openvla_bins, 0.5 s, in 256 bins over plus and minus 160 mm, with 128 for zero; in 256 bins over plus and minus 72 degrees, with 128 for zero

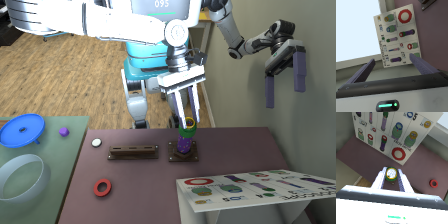R 69 29 546, 21 88 41, -87 37 -34, 40. L 358 -47 536, -18 94 -29, -2 30 96, 128. Base. Camera 1386, 3 -65 -76

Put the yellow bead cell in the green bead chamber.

128 128 128 128 128 128 104 128 128 128 128 128 128 255 128 128 128
